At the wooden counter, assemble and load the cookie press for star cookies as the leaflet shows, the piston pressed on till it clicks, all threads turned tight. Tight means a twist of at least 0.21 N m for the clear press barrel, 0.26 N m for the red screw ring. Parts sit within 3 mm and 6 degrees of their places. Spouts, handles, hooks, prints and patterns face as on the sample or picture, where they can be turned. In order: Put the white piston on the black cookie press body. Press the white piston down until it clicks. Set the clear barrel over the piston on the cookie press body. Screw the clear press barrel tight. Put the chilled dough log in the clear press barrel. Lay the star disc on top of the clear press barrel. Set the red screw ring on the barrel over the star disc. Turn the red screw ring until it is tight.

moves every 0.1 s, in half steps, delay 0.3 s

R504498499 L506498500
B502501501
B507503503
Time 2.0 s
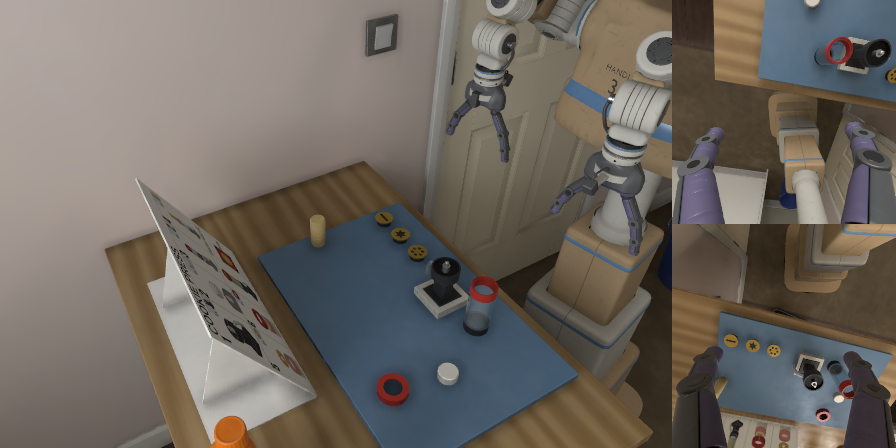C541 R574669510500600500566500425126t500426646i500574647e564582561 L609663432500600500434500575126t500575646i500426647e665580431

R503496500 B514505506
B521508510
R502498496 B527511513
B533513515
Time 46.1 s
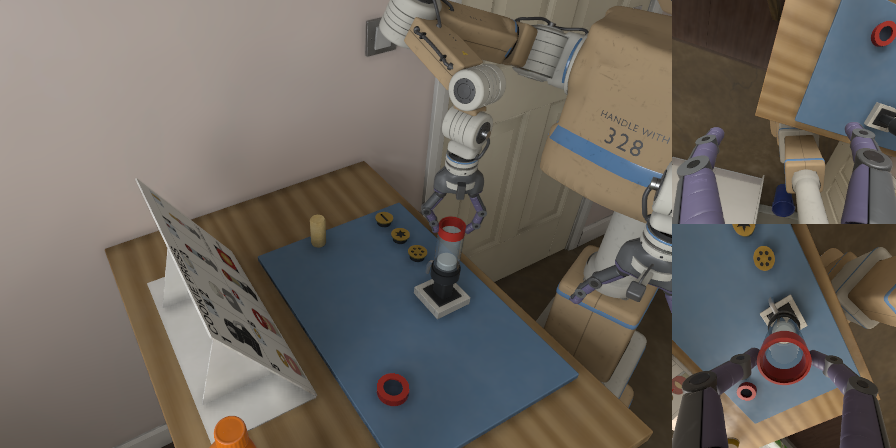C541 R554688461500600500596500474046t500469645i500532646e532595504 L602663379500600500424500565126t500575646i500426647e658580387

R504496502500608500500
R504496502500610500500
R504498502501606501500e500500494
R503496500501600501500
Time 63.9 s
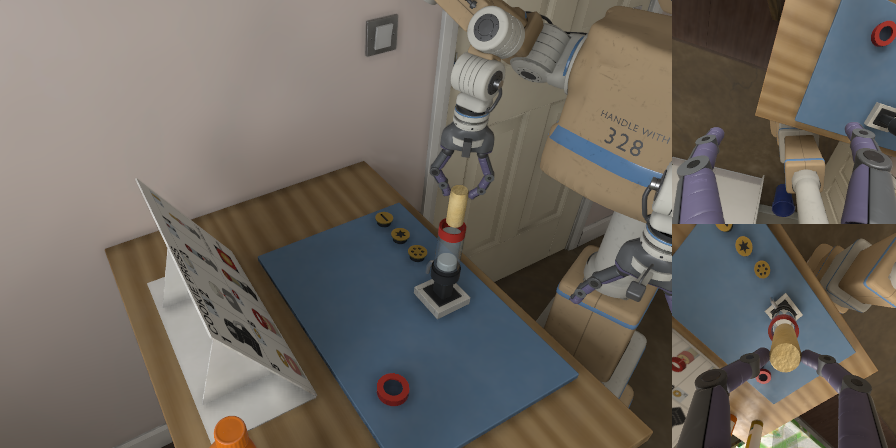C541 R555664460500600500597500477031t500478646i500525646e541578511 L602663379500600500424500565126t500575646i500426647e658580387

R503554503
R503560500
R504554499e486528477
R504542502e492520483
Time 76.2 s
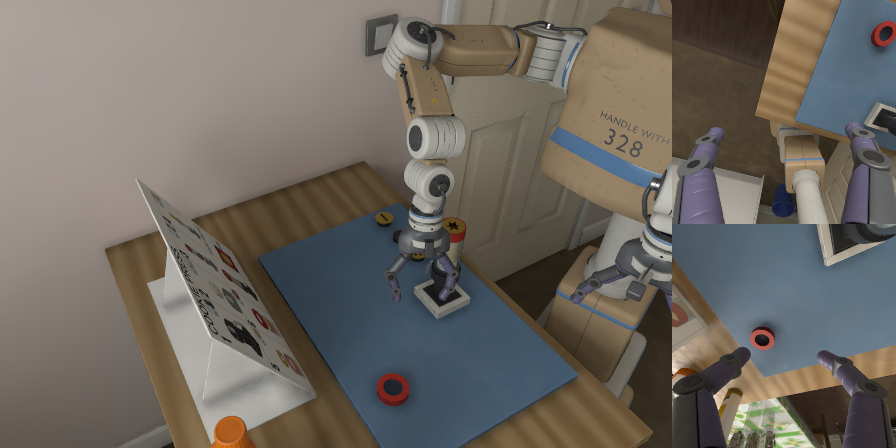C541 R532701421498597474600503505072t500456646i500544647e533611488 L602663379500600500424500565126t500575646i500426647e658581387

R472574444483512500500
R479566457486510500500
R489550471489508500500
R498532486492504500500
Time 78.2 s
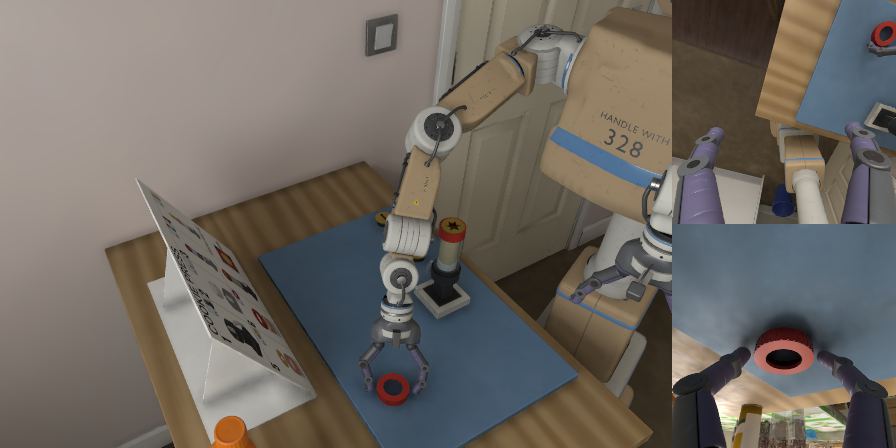C541 R522737401496590457600500491072t500456646i500544647e543642475 L602663379500600500424500565126t500575646i500426647e658581387

R504496504
hold
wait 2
Rt500505500i500495500
hold
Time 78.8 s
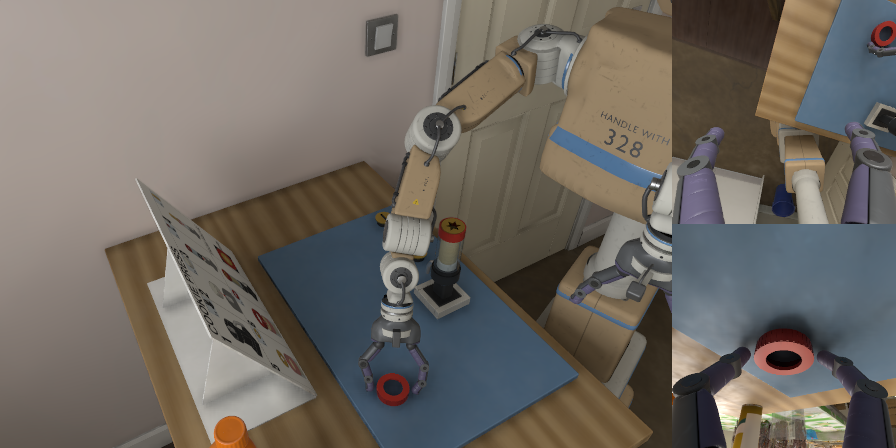C541 R522737401496590457600500491071t500456646i500544647e543642475 L602663379500600500424500565126t500575646i500426647e658581387

Rt500505500i500495500
Rt500505500i500495500
Rt500505500i500495500
Rt500505500i500495500
Rt500502500
Rt500504499i500493499
R504490502
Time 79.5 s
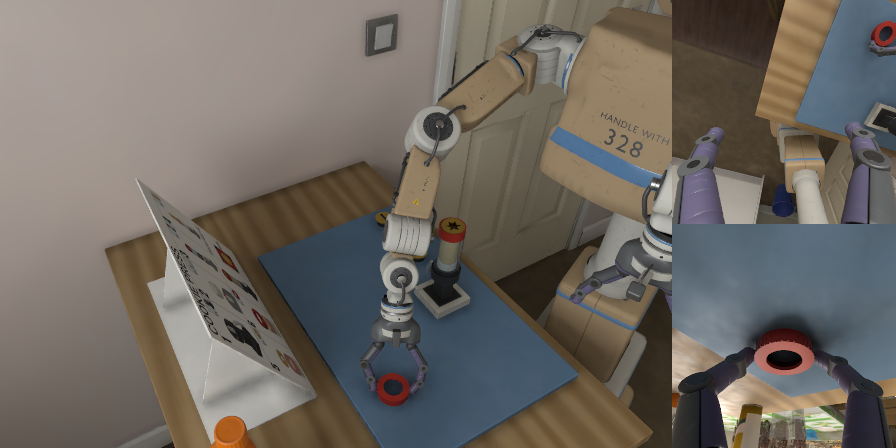C541 R522737401496590457600500491058t500463646i500538647e543642475 L602663379500600500424500565126t500575646i500426647e658581387

R504480502500498500500t500505499i500492499
R505464506500494500500
R507450510500488500500e483460511
R512436519500478500500e475446518
R519422532500470500500
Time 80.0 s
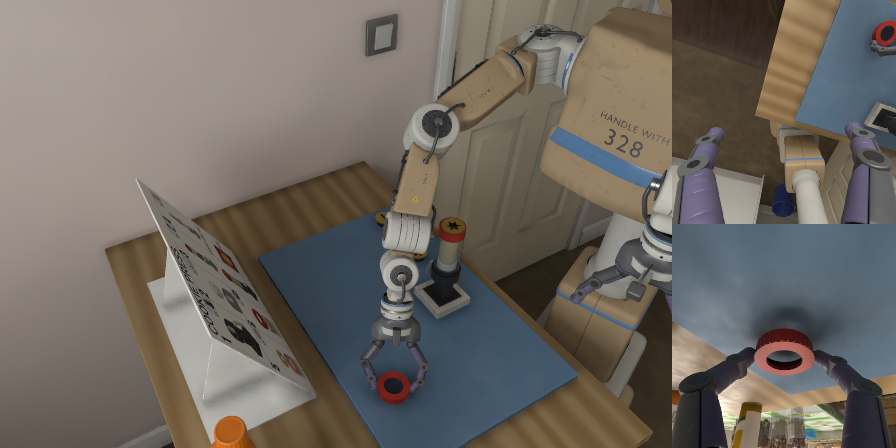C541 R522734402497590457600500493058t500463646i500537647e541639476 L602664379500600500424500565126t500575646i500426647e658581387

R524414543500466500500
R528410550500464500500
R531414556501462499500
R532418557501462499500
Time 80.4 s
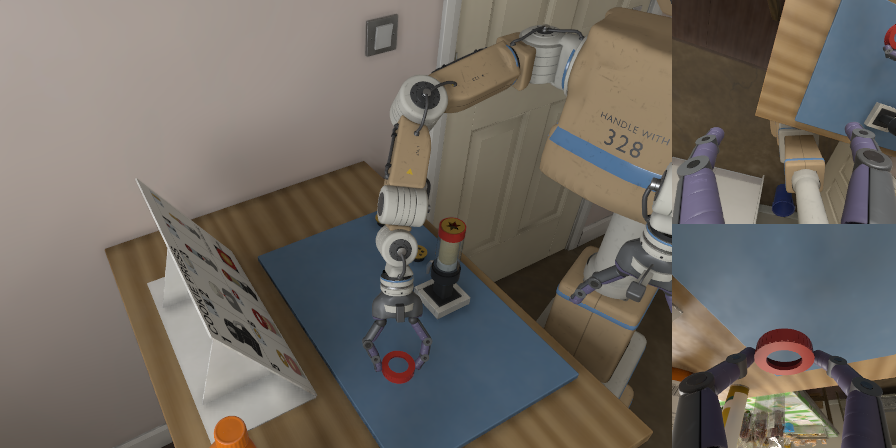C541 R525719407505590456599500512057t500463646i500537647e534626485 L602663379500600500424500565126t500575646i500426647e658581387

R534422559501462499500
R536422562501462499500
R538424563501464499500
R538424566501462499500
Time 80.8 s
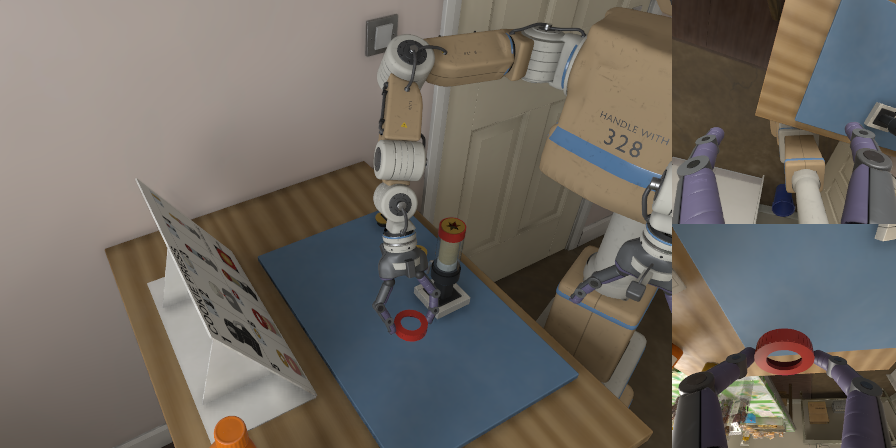C541 R531703419516590459593501537057t500463646i500537647e530613497 L602663379500600500424500565126t500575646i500426647e658581387

R539428568501462499500
R541432569501462499500
R542436570501462499500
R542440573501462499500
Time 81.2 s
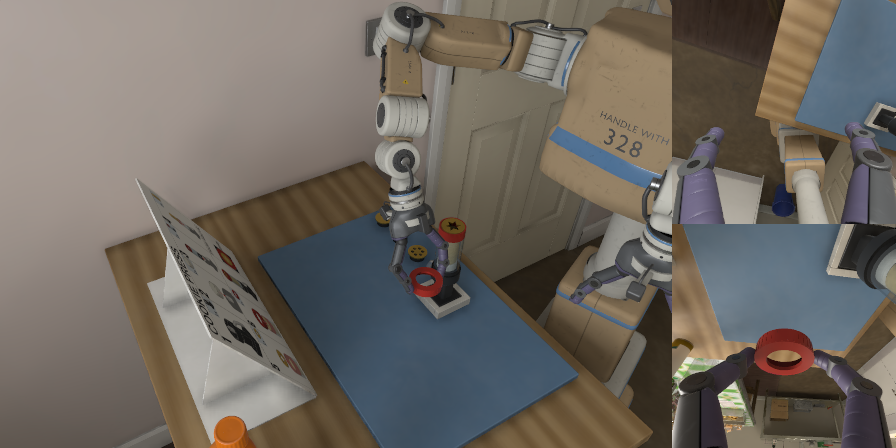C541 R538688433526590465580501560057t500463646i500537647e529604510 L602663380500600500424500565126t500575646i500426647e658581387

R543448578503462500500
R546460581503464500500
R543484572501466499500e500512538
R535516558501470499500e495526521
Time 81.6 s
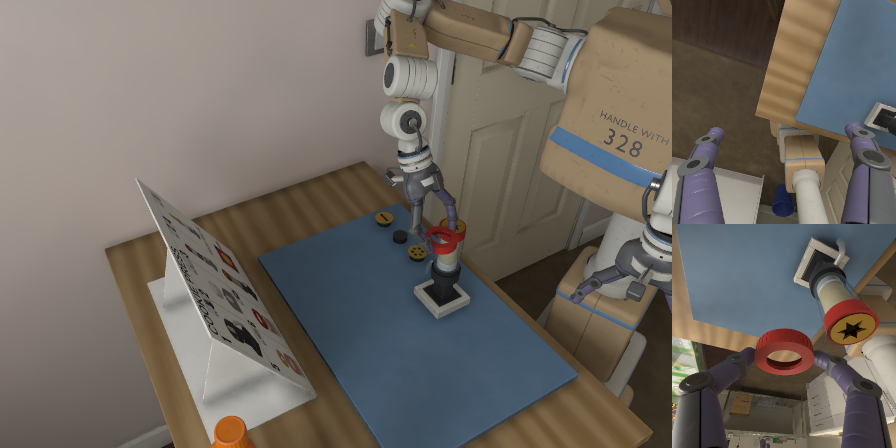C541 R547676448534590473561501579057t500463646i500537647e531598521 L602663379500600500424500565126t500575646i500426647e658581387

R524534537501476499500
R512534516501482499500
R505522506501488499500
R504508502
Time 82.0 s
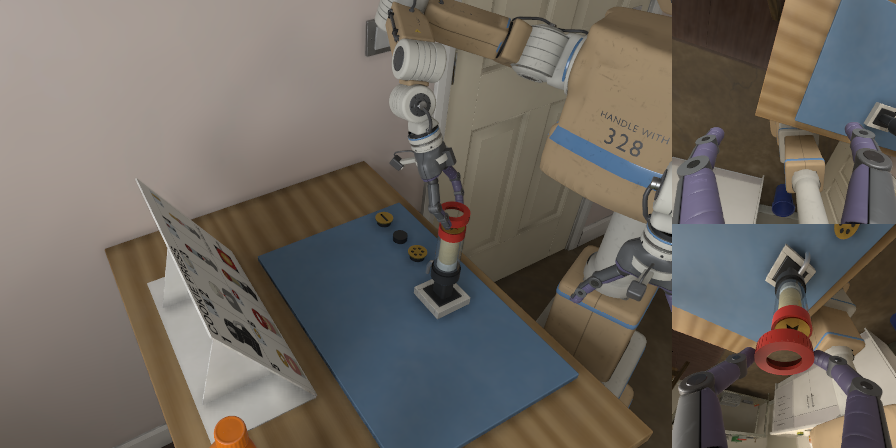C541 R553678460539590481544500590057t500463646i500537647e531602528 L602663380500600500424500565126t500575646i500426647e658581387

hold
hold
hold
hold
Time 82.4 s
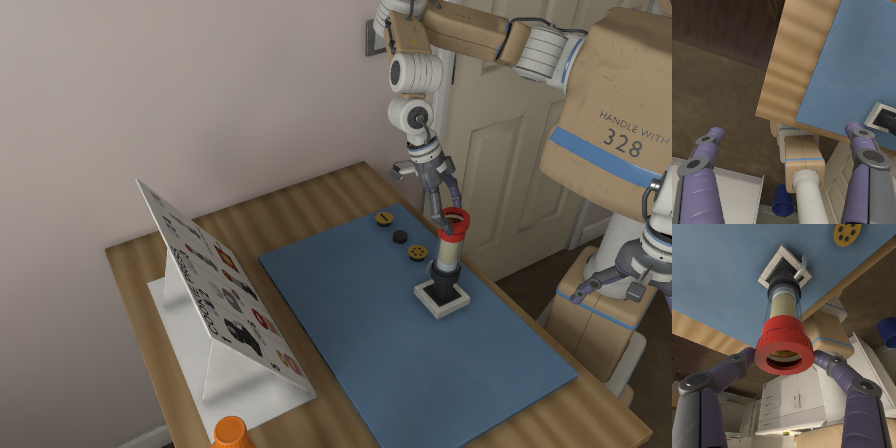C541 R554681461541590483539500592057t500463646i500537647e530603526 L602664379500600500424500565126t500575646i500426647e658581387

hold
R503498497
hold
hold
R503496500
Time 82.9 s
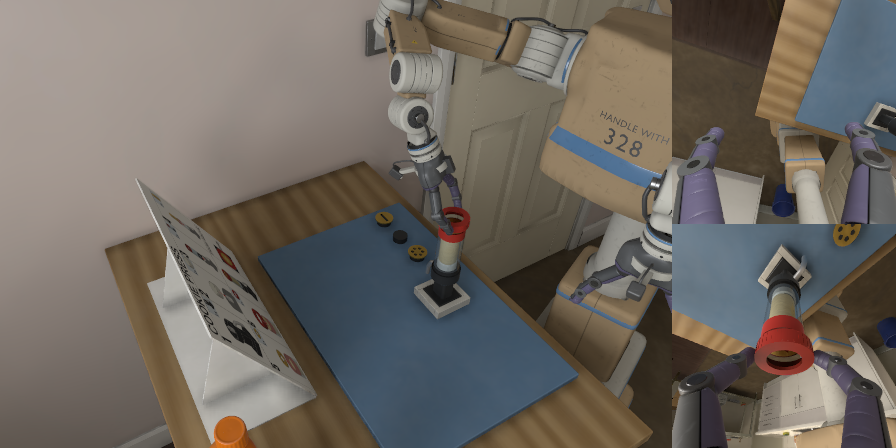C541 R554681461540590483539500592057t500463646i500537647e530602526 L602663379500600500424500565126t500575646i500426647e658581387

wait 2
R506502500501500501500
R506508500
R504508499
R503506500
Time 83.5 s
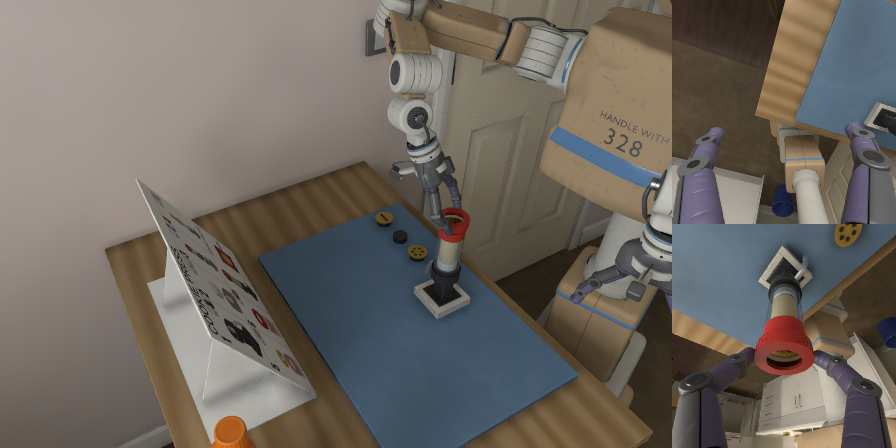C541 R553681461540590483539500592057t500463646i500537647e530602526 L602663379500600500424500565126t500575646i500426647e658581387

R504504502
R504504502
R504504502
R503502500
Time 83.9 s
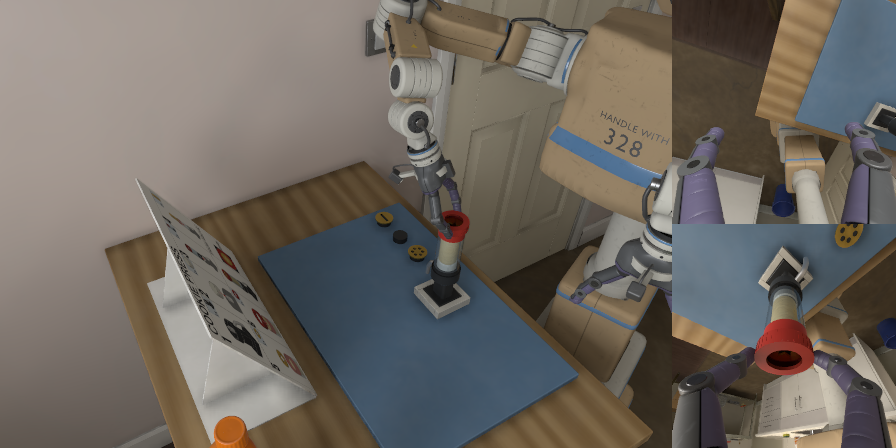C541 R553683460540590484539499592057t500463646i500537647e530603525 L602663379500600500424500565126t500575646i500426647e658581387

R504500499
hold
hold
hold
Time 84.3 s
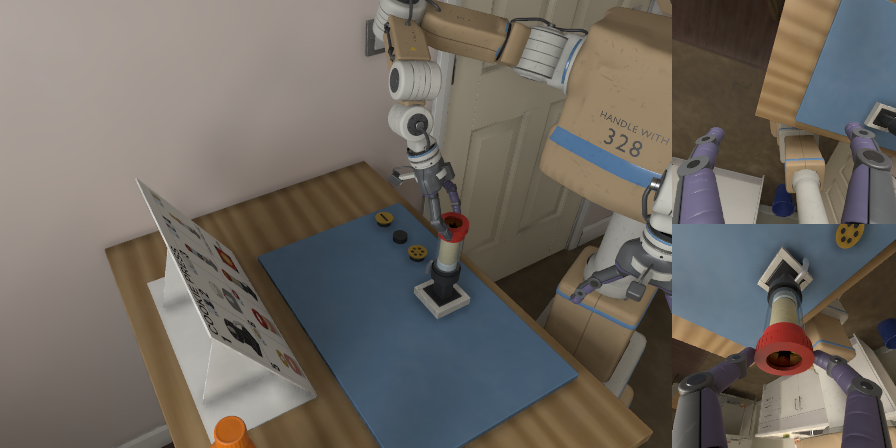C541 R554684460540590484539499592057t500463646i500537647e530604525 L602663379500600500424500565126t500575646i500426647e658581387

Rt500502500i500496500
Rt500499500i500499500
Rt500498500i500502500
R504498502500498503500t500496500i500504500
R506498500503498509500t500492500i500508500
R507496499507500519500i500506500
R510494499512502527500
R510492499515500533500
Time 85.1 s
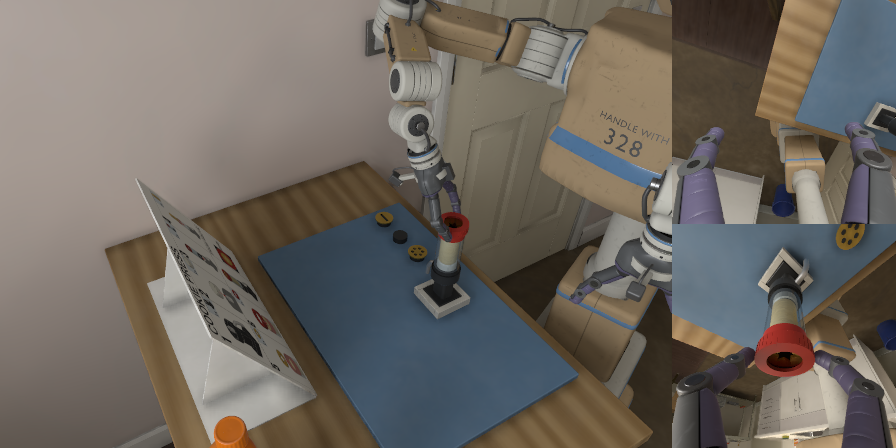C541 R553685460538591485538500592066t500459646i500541647e530603524 L602664379500600500424500565126t500575646i500426647e658581387

R510492499515500536500
R510492499513500534500
R507494499512500530500e517464437
R506496500509498524500
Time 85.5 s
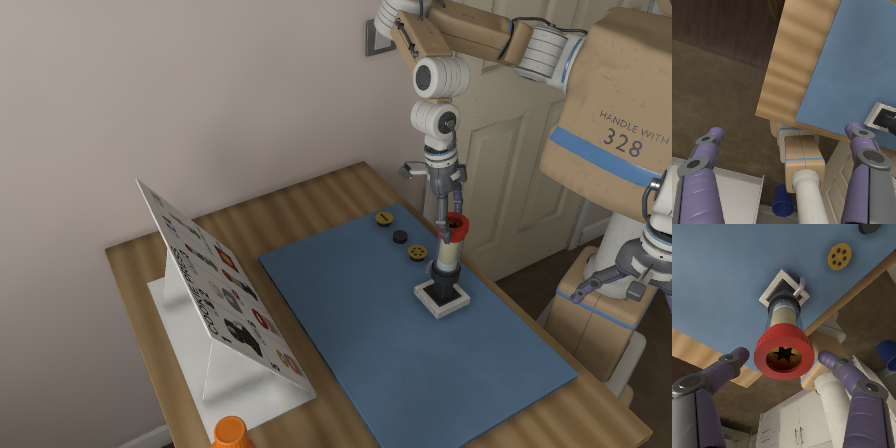C541 R554684460517598493539500592074t500454646i500545647e531597515 L602663379500600500424500565126t500575646i500426647e658581387

R504496502505484514500
R504496502501466504500
R504498502500440500500
R504498502500420500500
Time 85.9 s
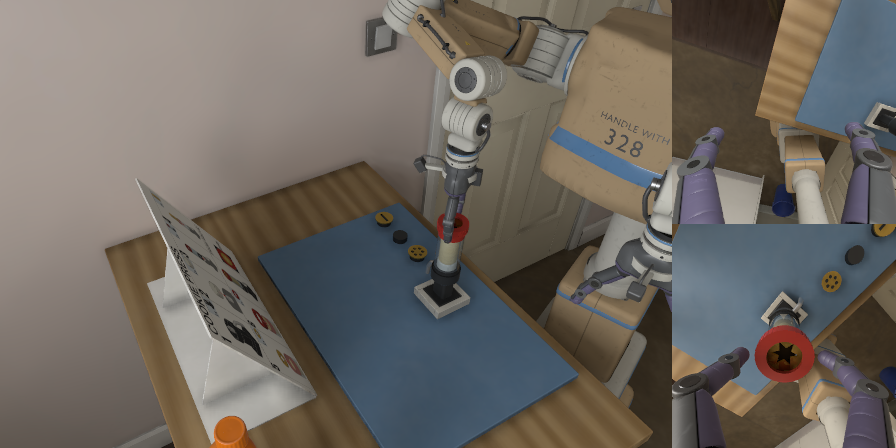C541 R554684460500600500535500594074t500454646i500545647e534591505 L602664379500600500424500565126t500575646i500426647e658581387

R504496502500406500500e503494497
R504496499500400500500
R504496499500398500500
R504498502500398500500
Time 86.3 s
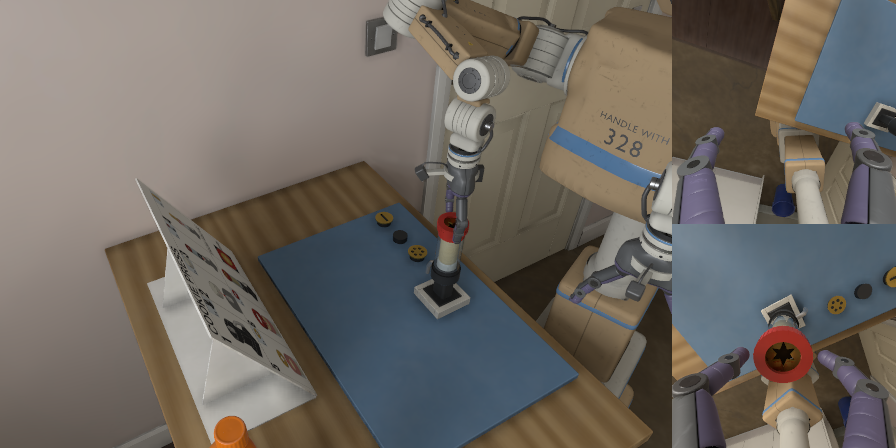C541 R554684461500600500483500599074t500454646i500545647e534591505 L602663380500600500424500565126t500575646i500426647e658581387

R504498502500400500500e503494497
R504498502500400500500
R503496500500402500500
R503496500500412500500
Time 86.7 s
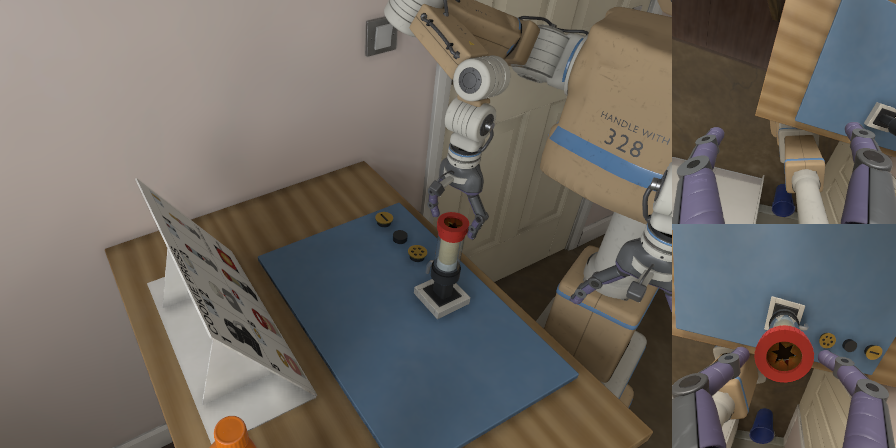C541 R554684460500600500422500562074t500454646i500545647e535590504 L602664379500600500424500565126t500575646i500426647e658581387

R503496500500432500500
R504498502500454500500
R504498502500474500500
hold
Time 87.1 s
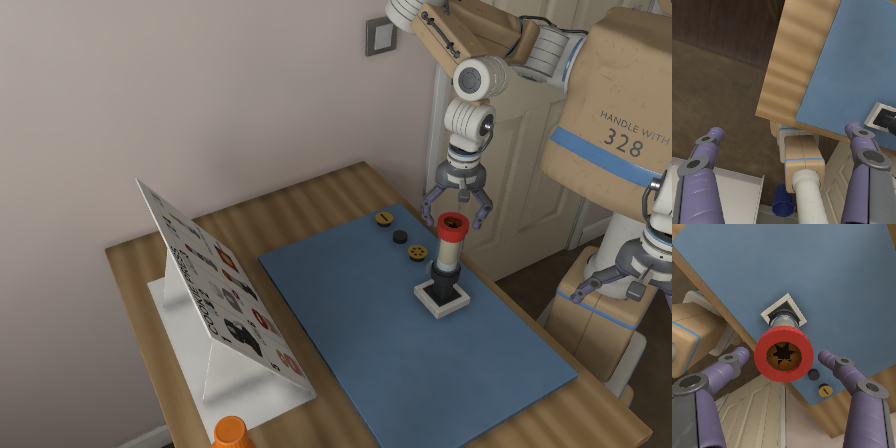C541 R554684460500600500400500506074t500454646i500545647e535589504 L602664379500600500424500565126t500575646i500426647e658581387

hold
hold
hold
hold
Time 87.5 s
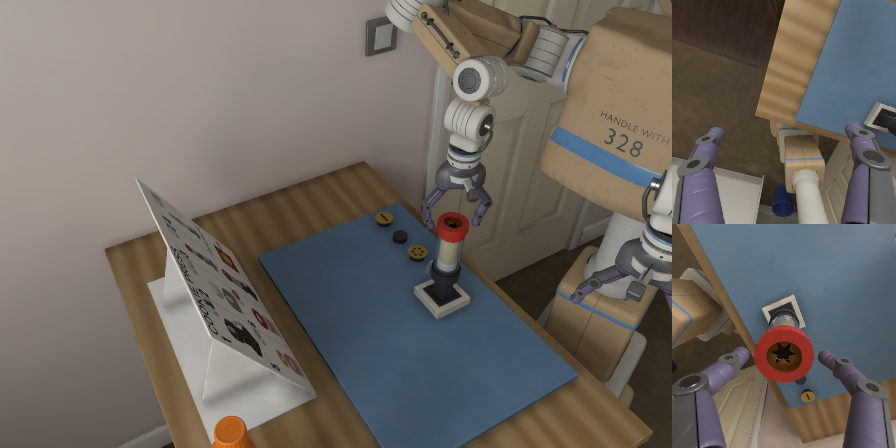C541 R554684460500600500400500494074t500454646i500545647e535590504 L602663379500600500424500565126t500575646i500426647e658581387

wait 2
Rt500505500i500495500
hold
R504496502499502501500t500505500i500495500
Rt500505500i500495500
Rt500505500i500495500
Rt500505500i500495500
R506498500500502500500t500500501i500495500
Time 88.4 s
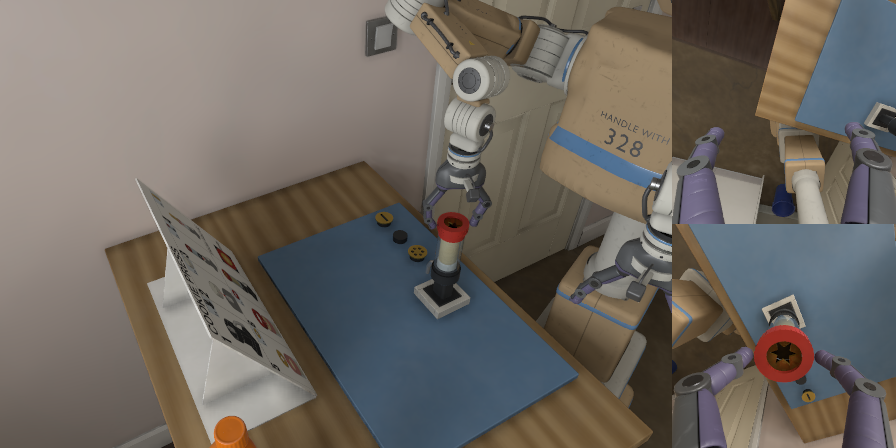C541 R554684461500600500400500495064t500459646i500540647e535589505 L602664379500600500424500565126t500575646i500426647e658581387

R506498500500504500500t500513498i500481496
R503498500500518500500t500527493i500462488
R503498500500538500500t500537486i500449477e503496494
R504498502500566500500
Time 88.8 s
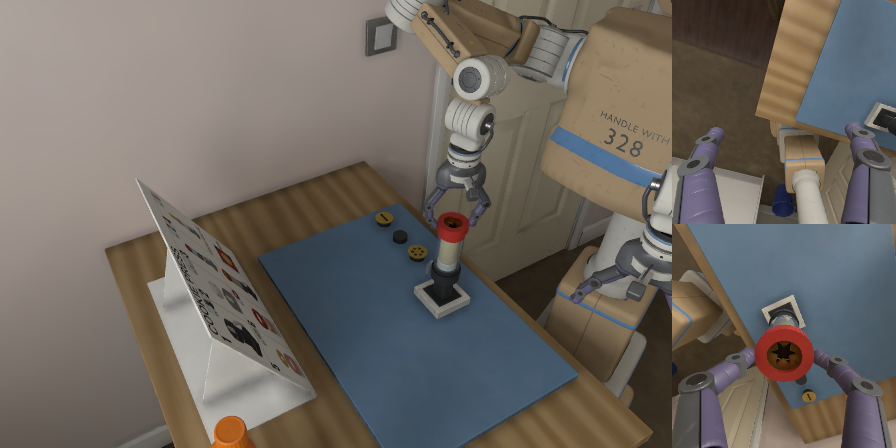C541 R554684461500600499400500496058t500462646i500537647e535590505 L602663379500600500424500565126t500575646i500426647e658581387

R504496502501584501500t500537486i500448476
R504496502500600500500
R503496500500606500500
R503496500500608500500e500502497
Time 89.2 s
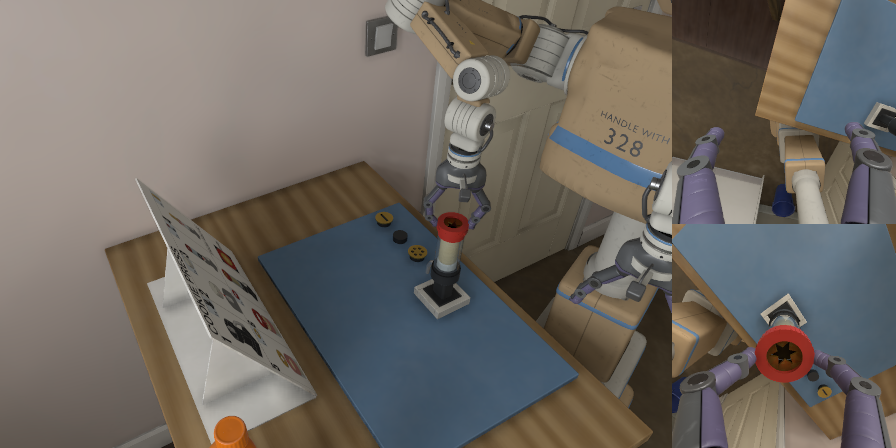C541 R554684461500600500405500530054t500465646i500536646e535589504 L602663379500600500424500565126t500575646i500426647e658581387

R504498502500608500500
R506498500500610500500
R506496500500610500500
R503496500500608500500e502502496
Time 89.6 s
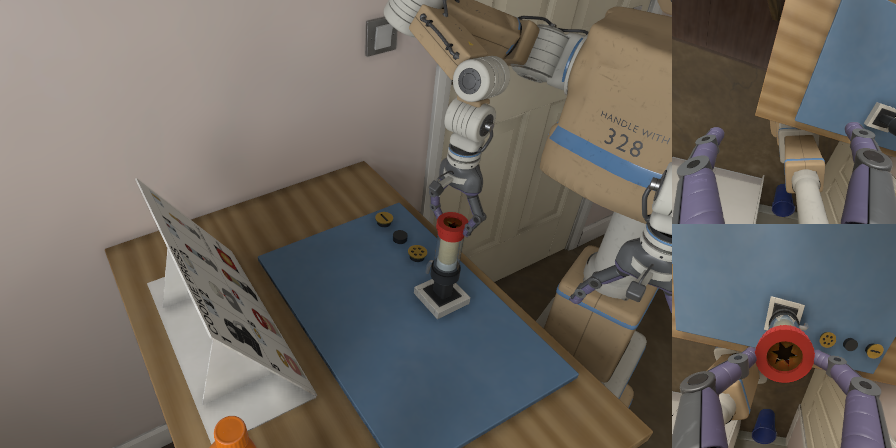C541 R554684461500600500450500587054t500465646i500536646e535590505 L602664379500600500424500565126t500575646i500426647e658581387

R503498500499610501500
R504496502501610501500
R504496502500608500500
R504498502500608500500e500502497
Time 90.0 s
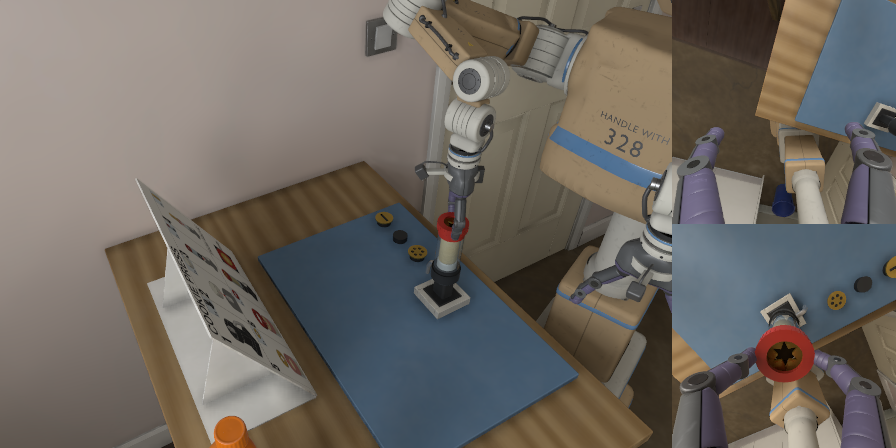C541 R554684460500600500527500596054t500465646i500536646e534591505 L602664379500600500424500565126t500575646i500426647e658581387

R504498502500610500500
R504496502500610500500
R506498500500608500500
R504498502500608500500e499502496
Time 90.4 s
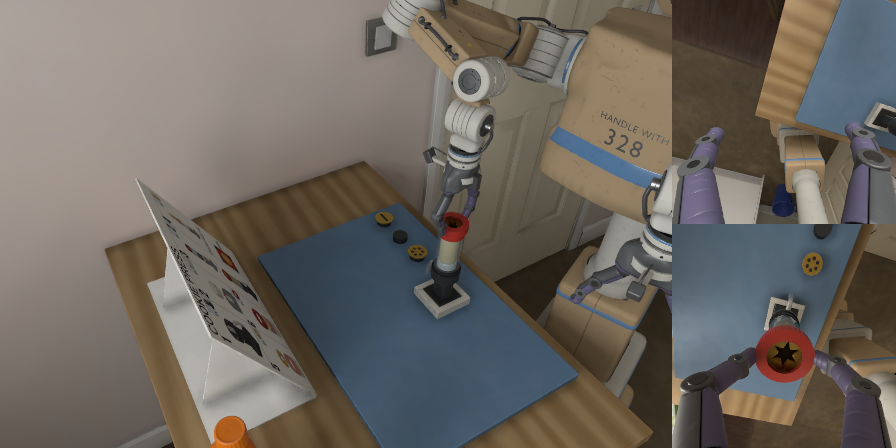C541 R554684461500600500587500550054t500465646i500536646e534592505 L602664379500600500424500565126t500575646i500426647e658581387

R503498500500610500500
R503498500500608500500
R504496502500610500500
R504496502500608500500e502504496
